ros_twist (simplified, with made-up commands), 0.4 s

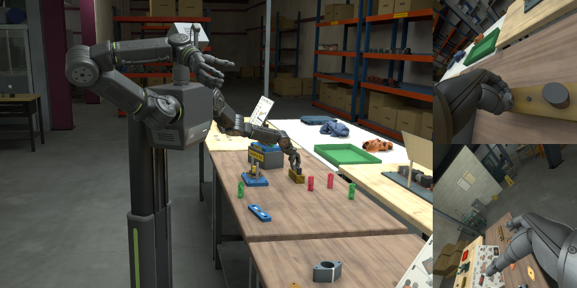R 381 -365 642, 96 14 -23, 6 -95 -30, 81, tips 13 -10 103, 18 89 104, 3 90 105, -11 90 102, -24 88 86. L 337 758 55, 0 0 -100, -41 -91 0, 13, tips 14 -28 104, 20 -54 104, 6 -53 105, -8 -34 52, -17 -33 47. Base. Camera 818 -1458 714, -38 90 -23, 92 39 0

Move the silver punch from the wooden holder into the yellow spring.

right_twist: {linear: {x: 0.001, y: 0.002, z: 0.000}, angular: {x: 0.00, y: 0.00, z: 0.00}}
right_gripper: {position: 0.081}
right_thumb: {thumb_x: 0.000, thumb_y: 0.000, thumb_z: 0.000}
right_index: {index_x: 0.000, index_y: 0.000, index_z: 0.000}
right_middle: {middle_x: 0.000, middle_y: 0.000, middle_z: 0.000}
right_ring: {ring_x: 0.000, ring_y: 0.000, ring_z: 0.000}
right_little: {little_x: 0.000, little_y: 0.000, little_z: 0.000}
left_twist: {linear: {x: 0.004, y: -0.001, z: 0.101}, angular: {x: 0.00, y: 0.01, z: -0.04}}
left_gripper: {position: 0.000}
left_thumb: {thumb_x: 0.000, thumb_y: 0.000, thumb_z: 0.000}
left_index: {index_x: 0.000, index_y: 0.000, index_z: 0.000}
left_middle: {middle_x: 0.000, middle_y: 0.000, middle_z: 0.000}
left_ring: {ring_x: 0.000, ring_y: 0.000, ring_z: -0.005}
left_little: {little_x: -0.001, little_y: 0.000, little_z: -0.005}
cmd_vel: {linear: {x: 0.000, y: 0.000}, angular: {z: 0.000}}
